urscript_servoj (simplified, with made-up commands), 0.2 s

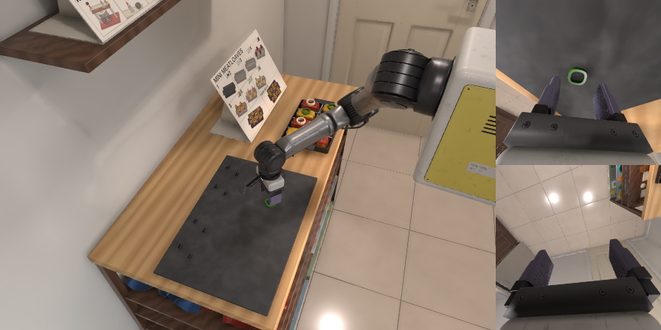R joints 104 8 -89 65 -78 98 -121, 597 5 520, 0 0 -100, 0 100 0, 94. L joints 45 15 137 115 142 86 -8, 6 526 59, 1 0 -100, 60 80 0, 56. Torso joints 631. Base. Camera -692 188 992, 60 36 -72, 47 -88 -5
right: servoj([1.8142, 0.1340, -1.5535, 1.1391, -1.3697, 1.7155, -2.1195])
right: rq_move(0)
left: servoj([0.7914, 0.2605, 2.3945, 2.0011, 2.4763, 1.4977, -0.1325])
left: rq_move(102)
set_torso([0.631])
set_base([0.000, 0.000, 0.0000])

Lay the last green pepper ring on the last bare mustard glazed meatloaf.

left: servoj([0.7791, 0.2571, 2.4098, 1.9723, 2.4898, 1.4730, -0.1235])
